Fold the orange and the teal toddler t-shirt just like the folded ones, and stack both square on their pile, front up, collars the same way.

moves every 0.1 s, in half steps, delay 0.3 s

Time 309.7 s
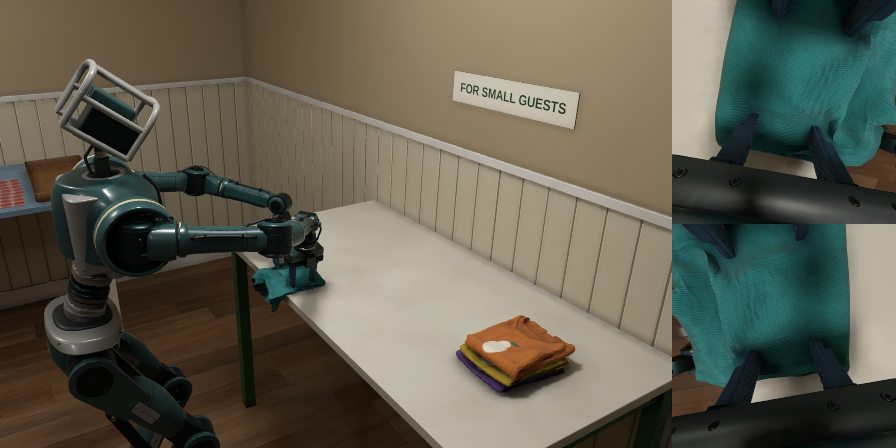C522 R475718654492599513585500553057e463645576 L461717679508599487415500448057e385652707

R519504511 L515504511500496500500
R516504509500498500500 L513506509
R508504506
hold
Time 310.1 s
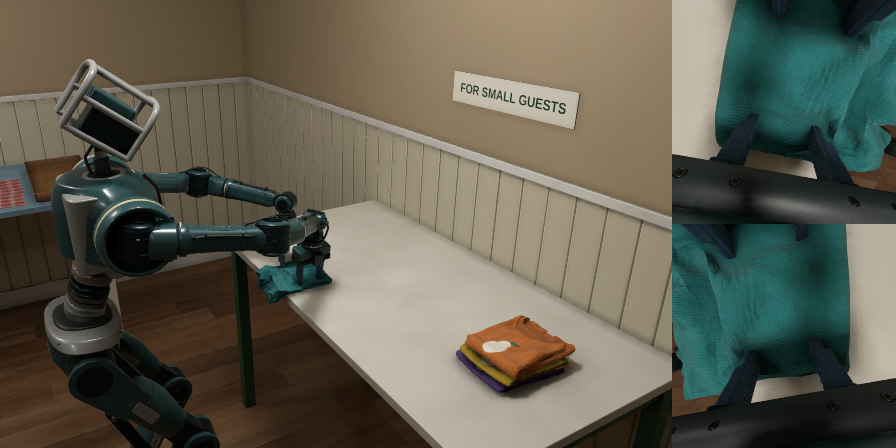C522 R480718657491599513584500555057e461646581 L465717681509599487416500445057e388652704

hold
hold
hold
R501498498e499490502 L500500503e502490501
R501484498e499476502 L500486503e502476501
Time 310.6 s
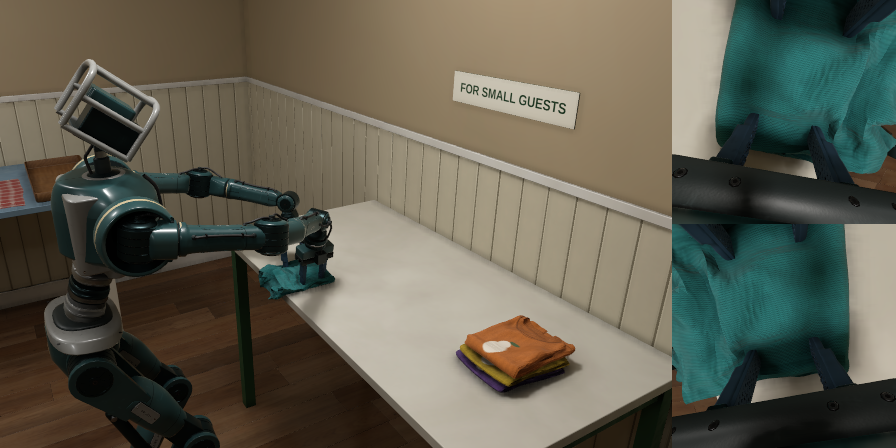C522 R482718659491599513583500556057e460647583 L467717683509599487417500444057e389652703

R500468500e499464502 L500468500e500462500
R500454500e500456500 L500454500e500454500
R500454500e500454500 L500452500e500454500
R500462500e499460502 L500462500e501460498
